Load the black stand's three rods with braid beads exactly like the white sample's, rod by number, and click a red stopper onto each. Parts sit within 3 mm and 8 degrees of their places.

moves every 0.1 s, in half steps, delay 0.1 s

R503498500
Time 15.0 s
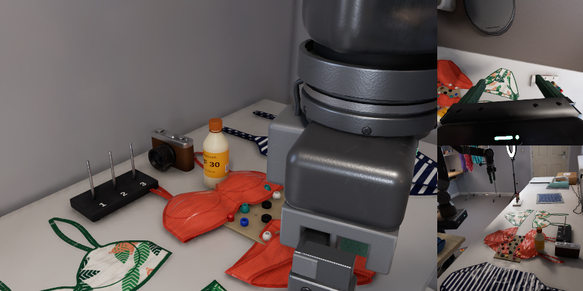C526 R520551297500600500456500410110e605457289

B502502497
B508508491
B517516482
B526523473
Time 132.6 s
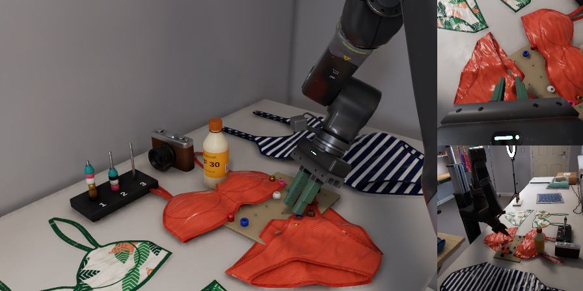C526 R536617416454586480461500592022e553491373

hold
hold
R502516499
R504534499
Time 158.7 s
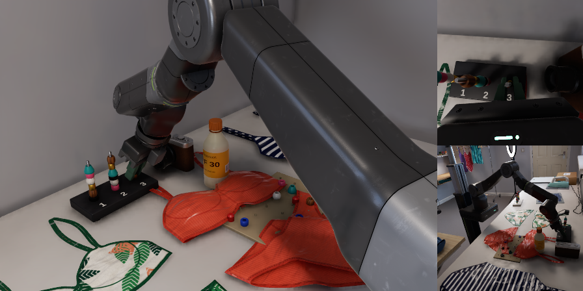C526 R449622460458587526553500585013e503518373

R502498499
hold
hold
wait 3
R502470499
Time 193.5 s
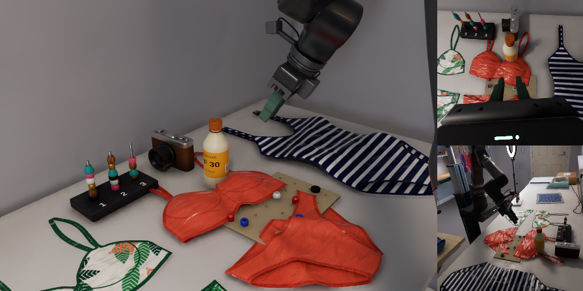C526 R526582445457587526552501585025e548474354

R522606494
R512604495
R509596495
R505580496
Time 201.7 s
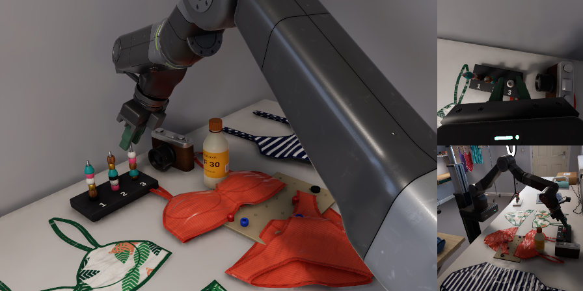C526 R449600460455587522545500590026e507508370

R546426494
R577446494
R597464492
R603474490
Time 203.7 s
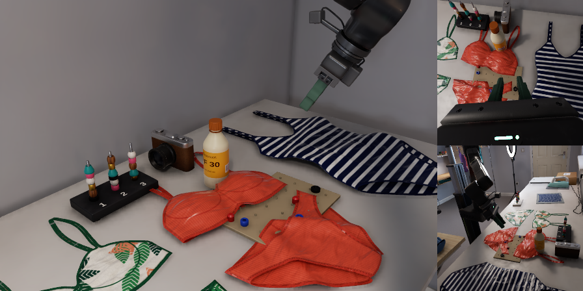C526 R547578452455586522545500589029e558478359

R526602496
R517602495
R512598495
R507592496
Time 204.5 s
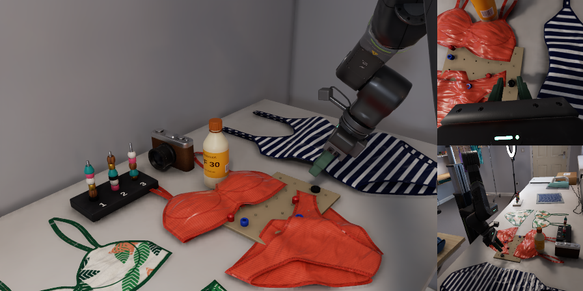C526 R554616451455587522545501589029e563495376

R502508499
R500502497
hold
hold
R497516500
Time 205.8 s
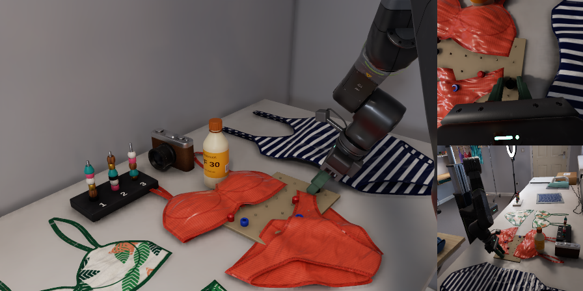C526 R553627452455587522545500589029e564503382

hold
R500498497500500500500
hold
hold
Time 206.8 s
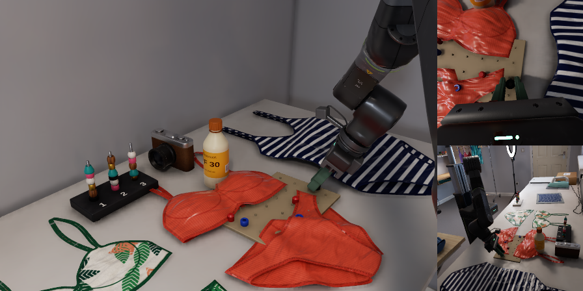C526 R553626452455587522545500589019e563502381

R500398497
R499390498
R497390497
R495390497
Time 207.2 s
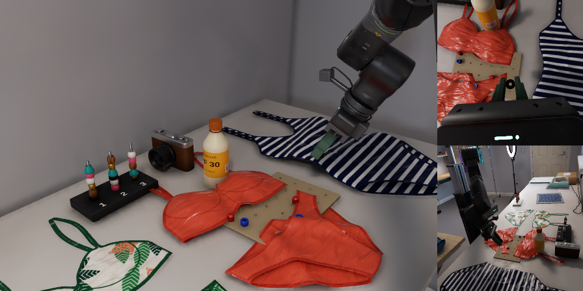C526 R553602452456587522545500589019e563490372

R486394499
R459408502
R430428503
R409458503
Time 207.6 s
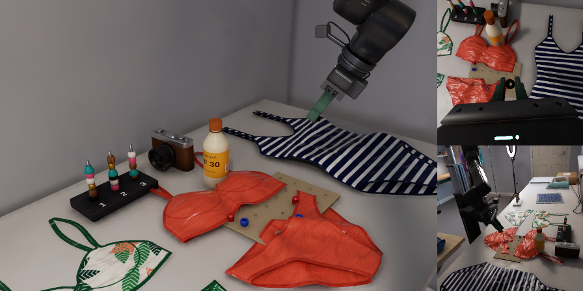C526 R547581452456587522545500589019e560480362

R398482505
R393494506
R392498504
R392500504
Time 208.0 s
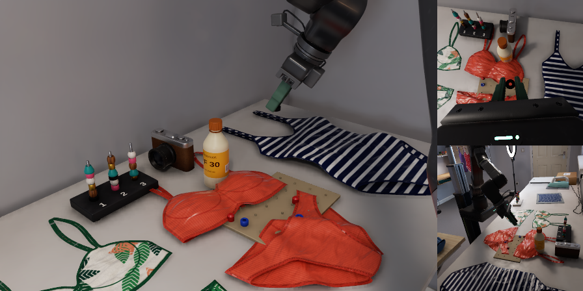C526 R528578454456587522545500589019e550479360

R391500503
R392500504
R394500503
R392500504
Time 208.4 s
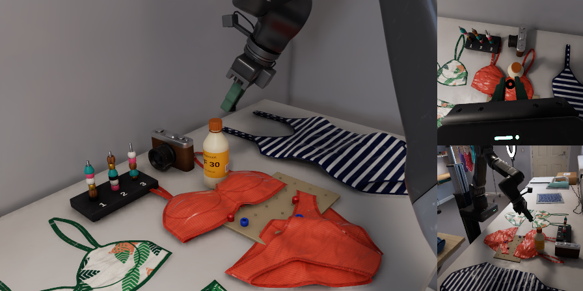C526 R505578455456587522545500589019e539481361

R392500504
R391500503
R392500504
R394508503
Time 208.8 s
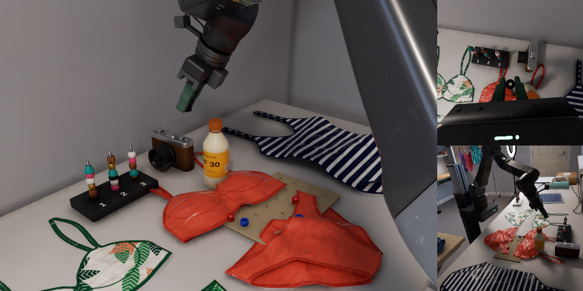C526 R482579456456587522545500589019e527486362

R399518503
R412538503
R430554503
R453560501
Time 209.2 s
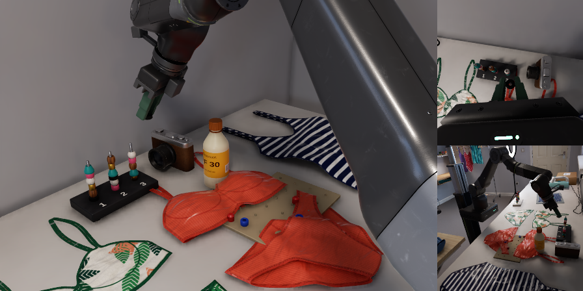C526 R458585458456587522545500589019e515494364

R472554501
R486538499
R493524498
hold
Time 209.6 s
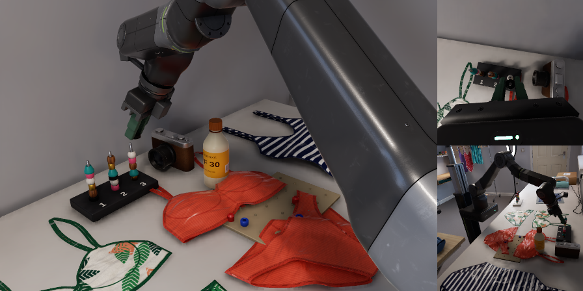C526 R452596458455587522545500589019e510502367

R500502497
hold
hold
R488500505
R477502510
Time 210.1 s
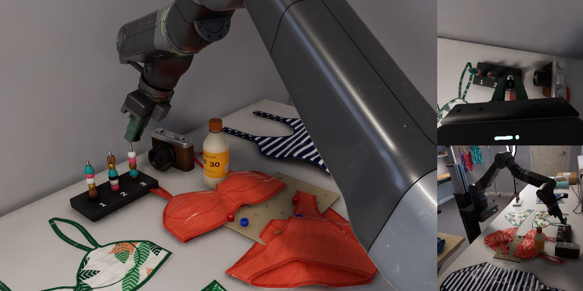C526 R452596458455587522545500589019e509503367

R480508507
R491508502
R500508500
R502510499
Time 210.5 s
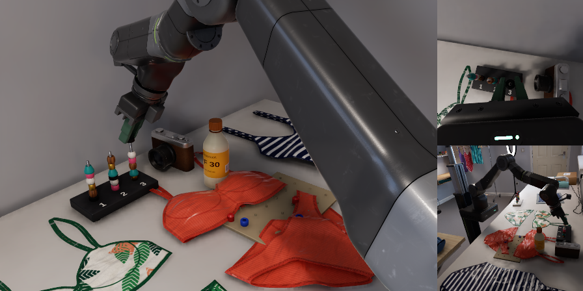C526 R448598460455587522545500589019e507506369

R502514499
R500516497
R500516497
R500514497
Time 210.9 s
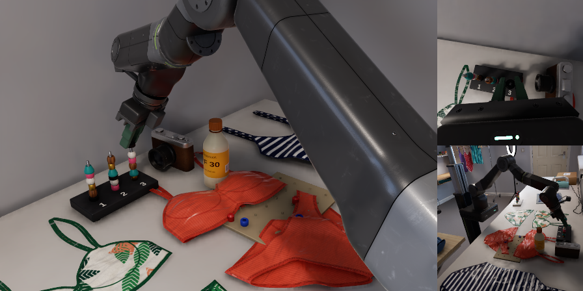C526 R448601460455587522545500589019e507508370

R502512499
R502506499500500500510
hold
hold
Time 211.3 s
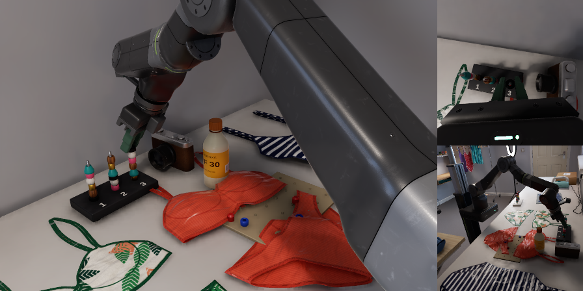C526 R448604460455587522545500589019e506509370

hold
hold
hold
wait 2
R509482492
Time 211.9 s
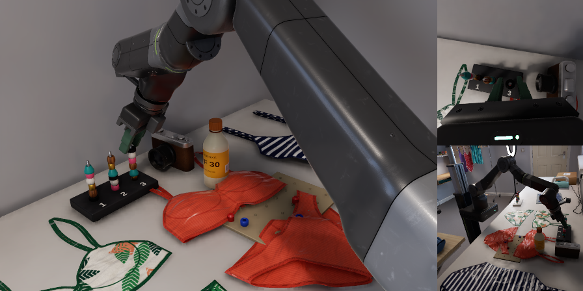C526 R449604460455587522545500589029e506509370

R521466484
R547470469
R570490455
R583502449
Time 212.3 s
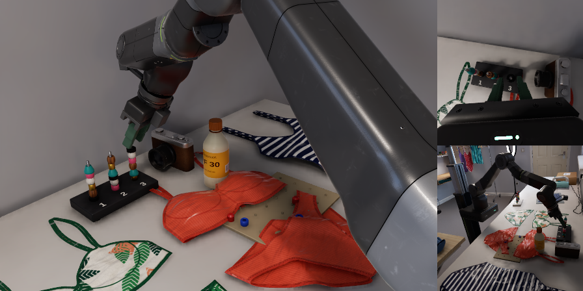C526 R452600458455587522545500589029e510502367

R586508446500498500493
R587512445500496500500
R587512445500496500500
R587512445499496498500
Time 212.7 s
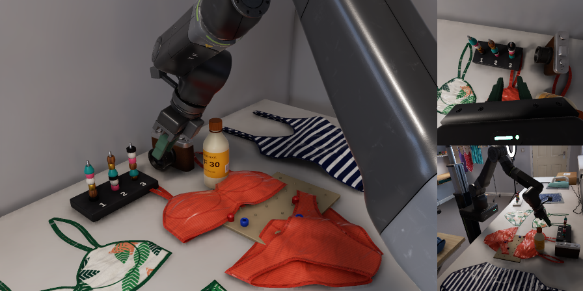C526 R469601447455586522544500590029e519491363

R586514443499494498500
R584516445500494500500
R583520446500494500500
R574532451
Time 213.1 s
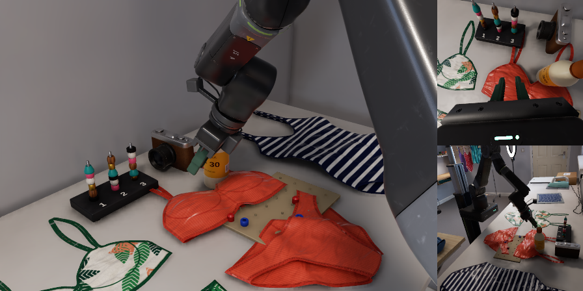C526 R490604434454586521540500592022e529484360

R562542459499496498500
R542550472
R524548485
R509536492500498500500
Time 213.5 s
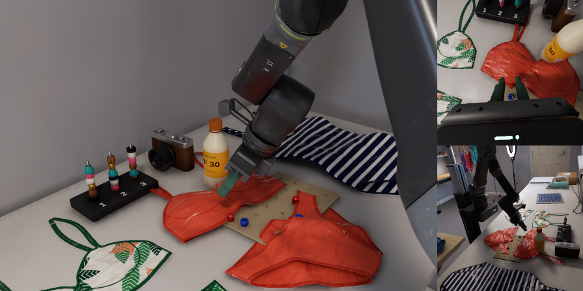C526 R503613425454587519538500593022e535484362

R503522495
R500508497
hold
hold
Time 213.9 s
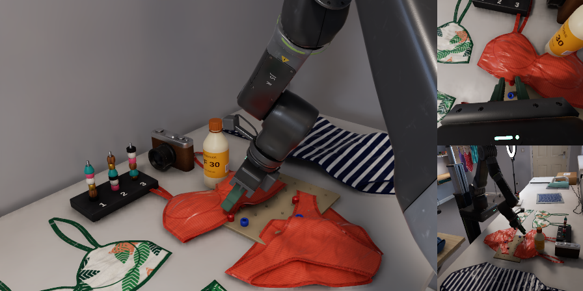C526 R504619424453587519537500593022e535487366

R498516501
R500534503
R500536503
R500524500
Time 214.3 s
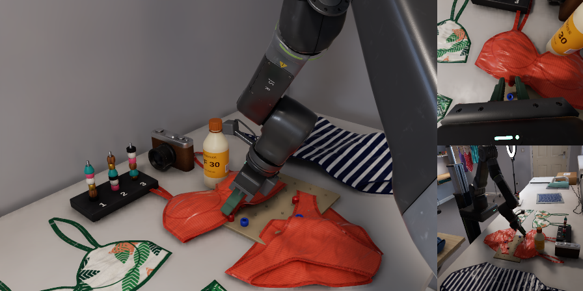C526 R504623425454587519537500593022e534490368

R500514497500500500500
R500508497
R500504497
hold
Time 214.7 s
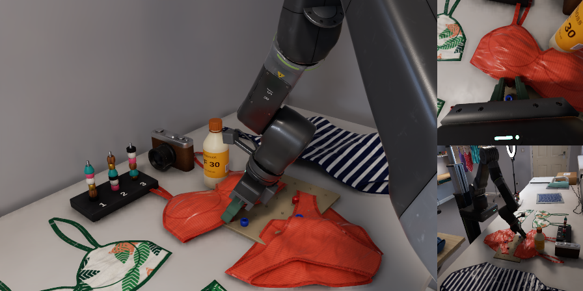C526 R504627425454587518537500593022e534492370

hold
R500498497500500500478
hold
hold
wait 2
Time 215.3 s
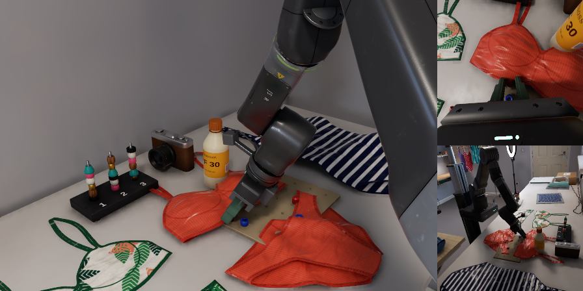C526 R504627425454587518537500593018e534493371

hold
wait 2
R497474500
R490450501
R464438502
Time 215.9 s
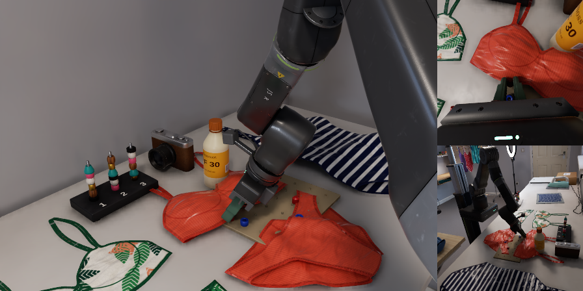C526 R504625425453587518537500593014e534491370

R434440507
R414446514
R404456515
R400460516
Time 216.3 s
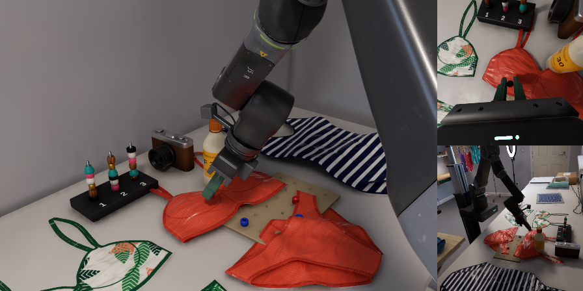C526 R492613427454587518537500593014e528486362

R398462517
R400462516
R400462516
R400462516
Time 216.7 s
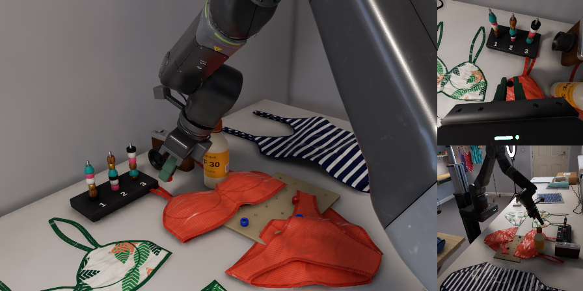C526 R470605431454587518537500593014e518487358

R400466516
R403470516
R408476514
R423484512
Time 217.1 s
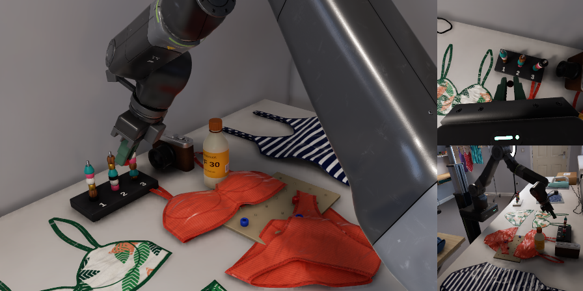C526 R449598435454587518537500593014e508491357

R440492510
R460496506
R476498503
R489498499
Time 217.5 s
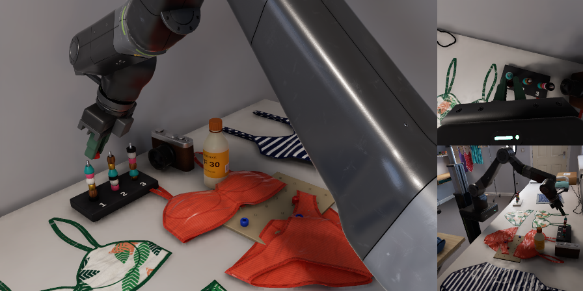C526 R435596438454587518537500593014e502497357

R497498500
hold
hold
hold
hold
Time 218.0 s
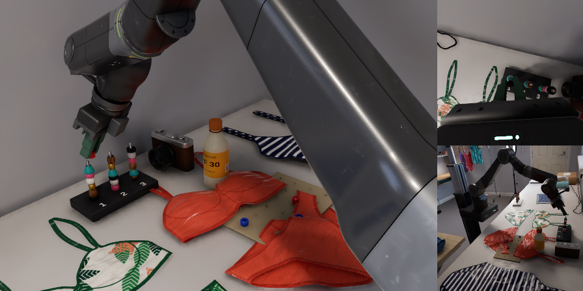C526 R433596438454587518537500593014e501498357

R503498500
hold
hold
hold
R490502501
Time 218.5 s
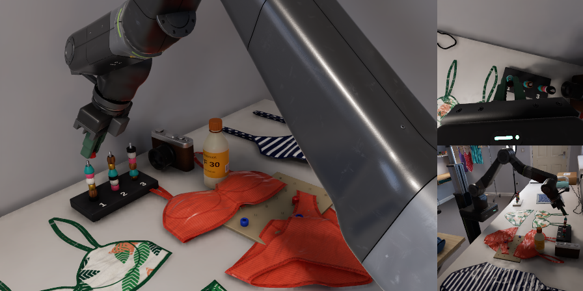C526 R433596438454587518537500593014e501498357

R481504503
R483506502
R493506501
R500510500
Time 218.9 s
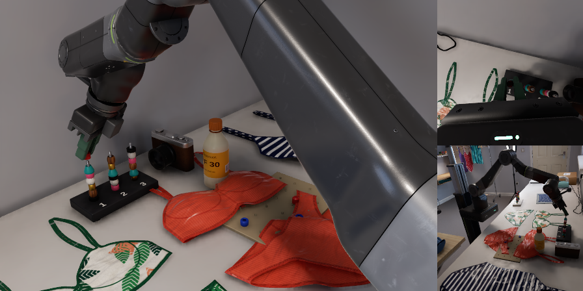C526 R430597439454587518537500593014e499500358

R502512499
R502518499
R502524499
R502528499
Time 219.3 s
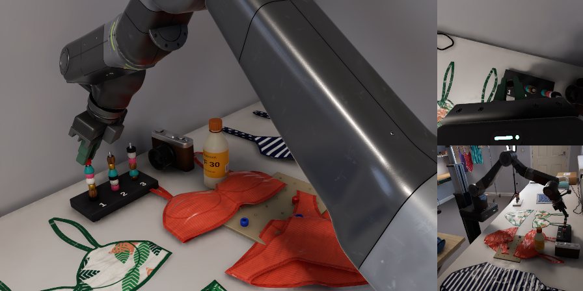C526 R430601439454587518537500593014e498502358

R503532497
R503534497
hold
R502532496
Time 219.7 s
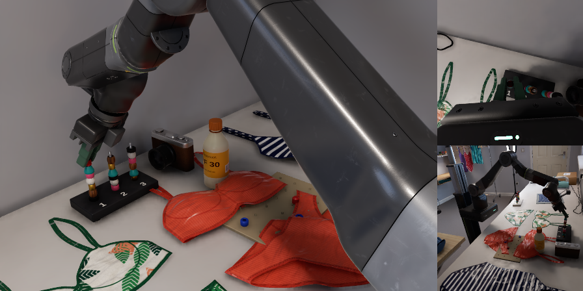C526 R430601439452586520537499593014e498503359

hold
hold
R503514497
R503502497
R503498497
